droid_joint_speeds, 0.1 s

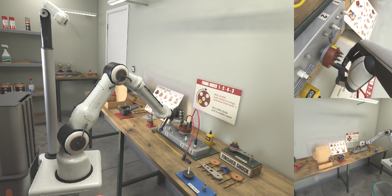R joints -24 30 103 -11 -27 -62, 798 312 160, 93 -14 -35, 11 99 -11, 2, tips 28 50 154, 26 81 157, 9 64 88, -15 61 79, -32 59 71. Torso joints 519. Base. Camera 158 -832 681, 26 93 -27, 97 -25 8

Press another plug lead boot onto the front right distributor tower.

[0.00, 0.00, 0.01, 0.01, -0.01, 0.00, 1.00, 0.000, 0.000, 0.000, 0.000, 0.000, 0.000, 0.000, 0.000, 0.000, 0.000, 0.000, 0.000, 0.000, 0.000, 0.000, -0.001, 0.000, 0.000, 0.00]
